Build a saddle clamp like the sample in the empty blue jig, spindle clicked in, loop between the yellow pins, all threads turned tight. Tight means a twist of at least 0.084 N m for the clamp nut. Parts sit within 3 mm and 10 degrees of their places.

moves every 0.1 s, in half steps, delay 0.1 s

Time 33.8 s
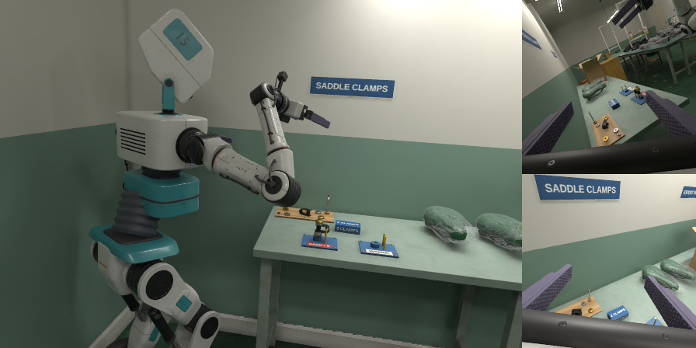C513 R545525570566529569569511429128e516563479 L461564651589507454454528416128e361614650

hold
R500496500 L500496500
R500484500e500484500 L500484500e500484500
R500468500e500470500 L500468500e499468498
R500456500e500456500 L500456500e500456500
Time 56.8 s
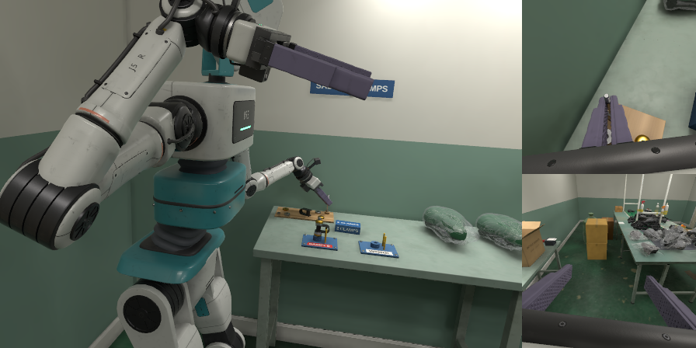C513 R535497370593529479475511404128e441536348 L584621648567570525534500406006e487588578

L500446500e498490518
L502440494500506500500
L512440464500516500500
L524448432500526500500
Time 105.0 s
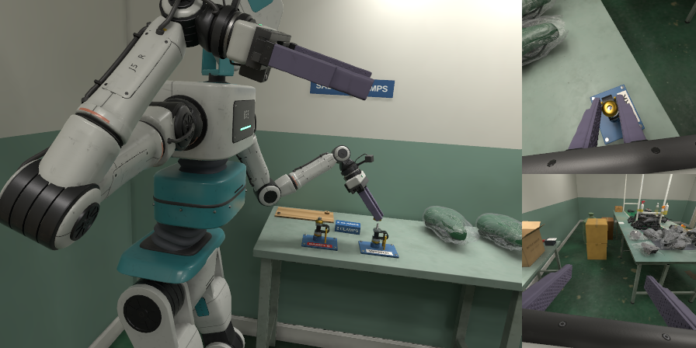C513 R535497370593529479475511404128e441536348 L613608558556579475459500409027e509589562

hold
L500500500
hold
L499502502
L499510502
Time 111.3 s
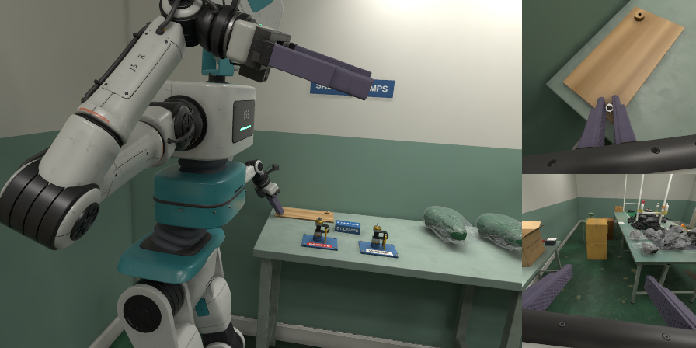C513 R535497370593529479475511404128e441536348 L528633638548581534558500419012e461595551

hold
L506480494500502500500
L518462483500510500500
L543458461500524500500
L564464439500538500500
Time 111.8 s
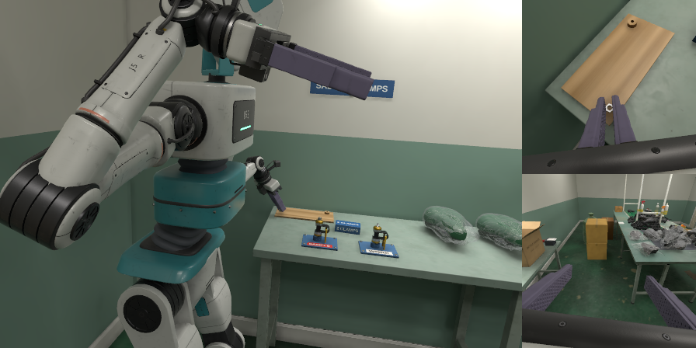C513 R535497370593529479475511404128e441536348 L534626632552581528548500412012e461595552

L578472427500546500500e502496526
L581476424500548500500e508496532
L580478423498548499500e517496535
L580478423498546499500e526498537
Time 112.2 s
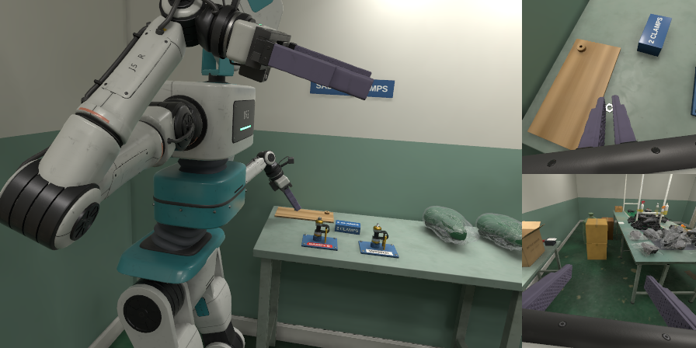C513 R535497370593529479475511404128e441536348 L549621618557581511518500402012e463594559

L579480425498546499500
L579480425498548499500
L579478425498548499500
L576480426500546500500
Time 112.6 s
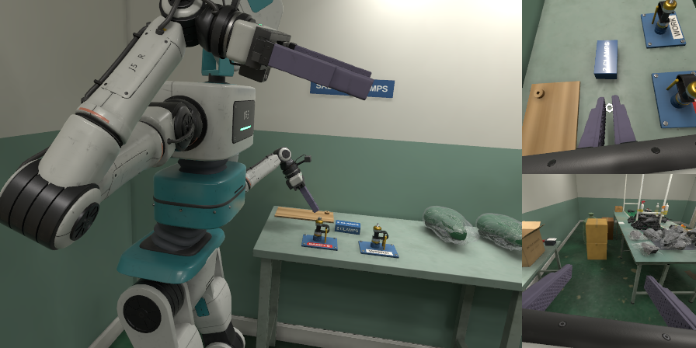C513 R535497370593529479475511404128e441536348 L567617601558581490483500402012e473593567

L575480427500546500500
L576478426498546499500
L576478426498546499500
L575480427501544498500
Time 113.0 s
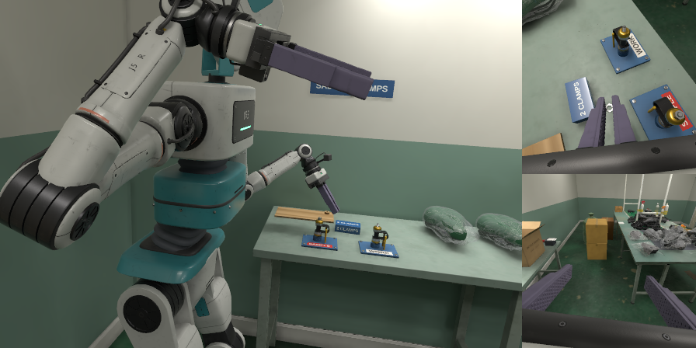C513 R535497370593529479475511404128e441536348 L585612583549581468446500416012e488590575

L574480429501544498500
L572478428498544499500
L572480428498544499500
L573482431498544499500
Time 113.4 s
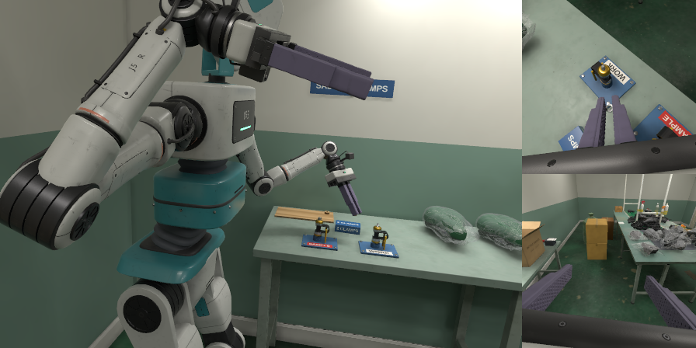C513 R535497370593529479475511404128e441536348 L601608567535581453421499439012e508582579

L565486438500540500500
L554494447501532498500
L536504464499520497500
L518514481499510497500
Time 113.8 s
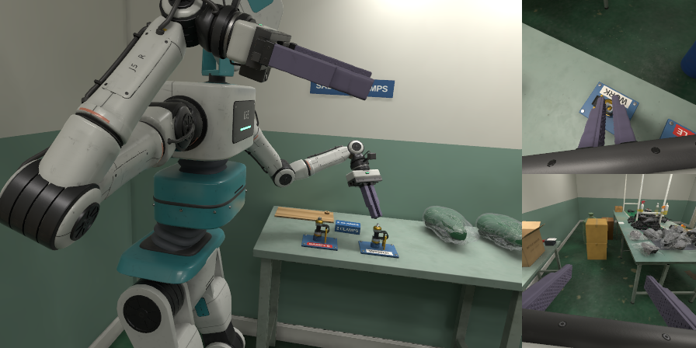C513 R535497370593529479475511404128e441536348 L611607558525581447410500456012e524574576

L506512494
hold
L500500500500500500500
hold
L500502500
L500510500
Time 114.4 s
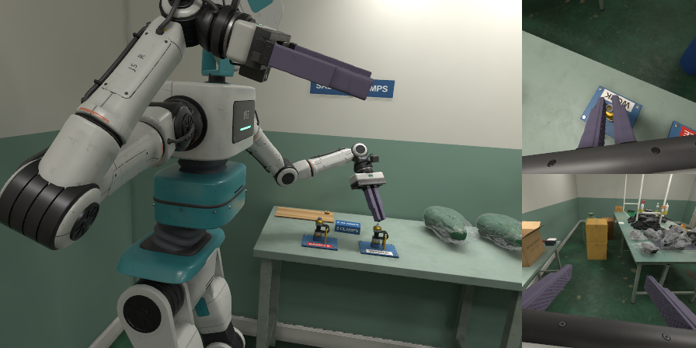C513 R535497370593529479475511404128e441536348 L612609557525581447409500458012e524574576

L500518500
L500518500
L500514500
hold
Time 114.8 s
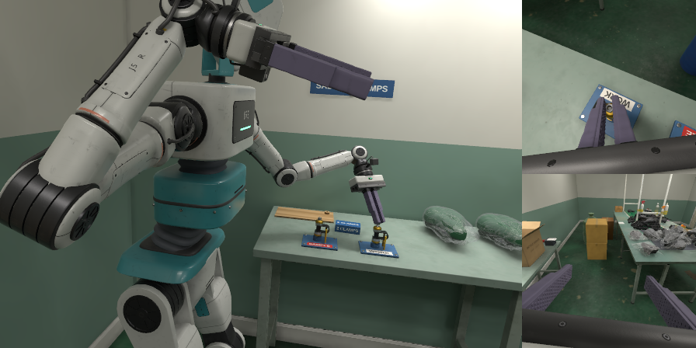C513 R535497370593529479475511404128e441536348 L612612557525581447409500458012e524574575

L500502500
hold
hold
L500502500500500500510
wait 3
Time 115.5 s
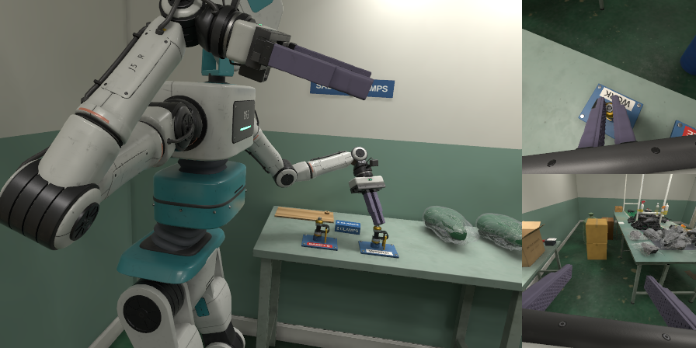C513 R535497370593529479475511404128e441536348 L612613557525581447409500458022e524574575

hold
hold
L500500500507500504500
L500500500516500508500
L501500498524500511500
